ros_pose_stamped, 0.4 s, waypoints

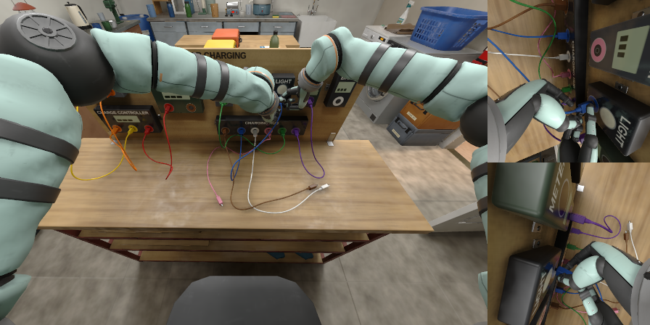R 644 -127 224, 55 68 -48, -14 -49 -86, 0, tips 14 30 104, 13 48 105, 6 38 52. L 618 -122 223, 70 -70 -13, 0 -18 98, 14, tips 13 -21 104, 13 -57 106, 5 -37 64. Base. Head 0 42. Camera 139 -1 507, 65 0 -76, 0 -100 0
right_pose: {position: {x: 0.6444, y: -0.1270, z: 0.2242}, orientation: {x: -0.836, y: 0.206, z: -0.217, w: 0.460}}
right_gripper: {position: 0.0005}
right_thumb: {thumb_x: 0.0137, thumb_y: 0.0300, thumb_z: 0.1038}
right_index: {index_x: 0.0134, index_y: 0.0481, index_z: 0.1049}
right_middle: {middle_x: 0.0057, middle_y: 0.0380, middle_z: 0.0520}
left_pose: {position: {x: 0.6182, y: -0.1219, z: 0.2226}, orientation: {x: 0.710, y: 0.243, z: 0.292, w: 0.593}}
left_gripper: {position: 0.0137}
left_thumb: {thumb_x: 0.0134, thumb_y: -0.0205, thumb_z: 0.1044}
left_index: {index_x: 0.0131, index_y: -0.0567, index_z: 0.1055}
left_middle: {middle_x: 0.0048, middle_y: -0.0370, middle_z: 0.0641}
base: {forward: 0.0000, left: 0.0000, turn_left: 0.000}
head: {pan: 0.001, tilt: 0.741}

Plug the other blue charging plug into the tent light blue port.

right_pose: {position: {x: 0.6476, y: -0.1269, z: 0.2236}, orientation: {x: -0.836, y: 0.206, z: -0.218, w: 0.459}}
right_gripper: {position: 0.0000}
right_thumb: {thumb_x: 0.0190, thumb_y: 0.0543, thumb_z: 0.0922}
right_index: {index_x: 0.0185, index_y: 0.0246, index_z: 0.0929}
right_middle: {middle_x: 0.0057, middle_y: 0.0380, middle_z: 0.0530}
left_pose: {position: {x: 0.6197, y: -0.1227, z: 0.2213}, orientation: {x: 0.710, y: 0.243, z: 0.292, w: 0.593}}
left_gripper: {position: 0.0128}
left_thumb: {thumb_x: 0.0124, thumb_y: -0.0215, thumb_z: 0.1044}
left_index: {index_x: 0.0135, index_y: -0.0571, index_z: 0.1058}
left_middle: {middle_x: 0.0047, middle_y: -0.0370, middle_z: 0.0622}
